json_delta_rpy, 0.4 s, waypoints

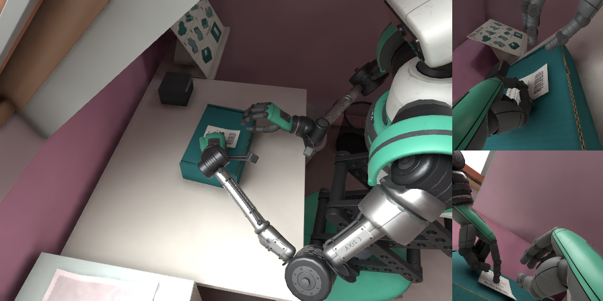R 465 -16 849, 87 17 -47, 47 2 88, 14, tips 14 32 124, 21 61 125, 5 61 125, -13 62 122, -27 64 109. L 531 71 779, 11 -24 -97, -37 89 -26, 0, tips 32 -78 95, 26 -110 122, 5 -40 64, -10 -37 59, -22 -37 54. Base. Camera 299 611 1539, 22 -58 -78, -94 -34 -2

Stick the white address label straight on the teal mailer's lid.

{"right": {"position": {"x": 0.4, "y": -0.2, "z": -0.1}, "rotation": {"roll": 0.1, "pitch": -0.1, "yaw": -0.1}, "thumb": {"thumb_x": 0.2, "thumb_y": 0.1, "thumb_z": 0.0}, "index": {"index_x": 0.0, "index_y": 0.1, "index_z": 0.0}, "middle": {"middle_x": 0.0, "middle_y": 0.1, "middle_z": 0.0}, "ring": {"ring_x": 0.0, "ring_y": 0.1, "ring_z": 0.0}, "little": {"little_x": 0.1, "little_y": -0.7, "little_z": 0.0}}, "left": {"position": {"x": -36.7, "y": -0.2, "z": -6.2}, "rotation": {"roll": 1.1, "pitch": 0.5, "yaw": -0.3}, "thumb": {"thumb_x": -0.1, "thumb_y": -0.1, "thumb_z": 0.0}, "index": {"index_x": 1.9, "index_y": 8.1, "index_z": 1.7}, "middle": {"middle_x": 0.1, "middle_y": 0.9, "middle_z": 0.8}, "ring": {"ring_x": 0.0, "ring_y": -0.1, "ring_z": -0.1}, "little": {"little_x": 0.1, "little_y": 0.0, "little_z": -0.1}}}
